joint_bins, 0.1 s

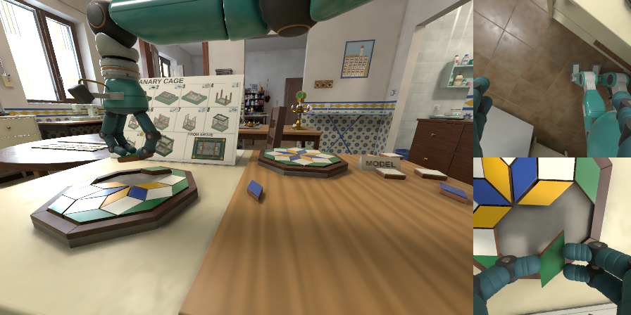R joints 120 23 -79 59 95 -88 10, 575 64 62, -1 1 -100, 61 79 0, 20, tips 0 -20 129, 12 18 130, -12 18 131. L joints 147 119 -78 131 -53 113 -40, 289 357 268, 0 0 -100, 0 -100 0, 126, tips 0 75 145, 12 -74 147, -12 -74 147. Torso joints 367. Base. Head -19 16. Camera 182 -30 156, 91 -31 -27, -32 -95 0

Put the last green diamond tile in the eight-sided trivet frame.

128 118 128 114 127 129 127 11 128 128 128 128 127 128 128 128 128 128 128 128 128 128 128 128 255 128 128 128 128 128 128 128 128 128 128 128 128 128 128 128
